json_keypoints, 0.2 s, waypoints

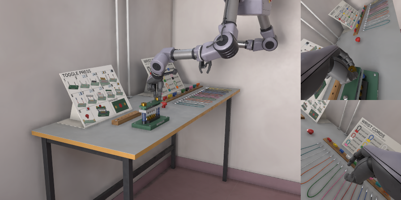R 352 -298 182, -4 13 -99, 96 26 0, 13, tips 15 27 125, 22 67 126, 5 43 74, -11 40 66, -27 38 59. L 364 366 126, 0 0 -100, -65 76 0, 18, tips 20 -30 124, 22 -63 125, 5 -62 125, -12 -43 55, -28 -40 51. Base. Camera -411 1809 496, 48 -85 -23, -87 -49 0
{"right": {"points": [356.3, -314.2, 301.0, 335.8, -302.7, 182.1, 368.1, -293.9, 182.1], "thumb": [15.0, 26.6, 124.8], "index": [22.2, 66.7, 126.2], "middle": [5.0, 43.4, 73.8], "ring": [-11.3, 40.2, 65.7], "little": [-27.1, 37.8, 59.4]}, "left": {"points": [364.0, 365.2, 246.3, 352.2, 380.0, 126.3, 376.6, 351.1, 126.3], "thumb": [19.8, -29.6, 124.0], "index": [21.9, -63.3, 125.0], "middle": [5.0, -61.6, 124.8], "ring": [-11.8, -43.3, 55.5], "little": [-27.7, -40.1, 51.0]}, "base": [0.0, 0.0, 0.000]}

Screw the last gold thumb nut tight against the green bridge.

{"right": {"points": [356.6, -314.7, 301.2, 336.1, -303.2, 182.3, 368.3, -294.4, 182.3], "thumb": [14.9, 26.7, 124.8], "index": [22.5, 66.7, 126.2], "middle": [5.0, 43.4, 73.9], "ring": [-11.5, 40.2, 65.8], "little": [-27.3, 37.7, 58.9]}, "left": {"points": [366.4, 365.4, 246.3, 360.5, 375.5, 126.3, 371.3, 354.9, 126.3], "thumb": [12.6, -50.4, 117.0], "index": [20.9, -53.1, 122.2], "middle": [5.0, -54.3, 121.8], "ring": [-11.6, -43.4, 55.5], "little": [-27.5, -40.2, 50.9]}, "base": [-0.1, 0.1, 0.000]}
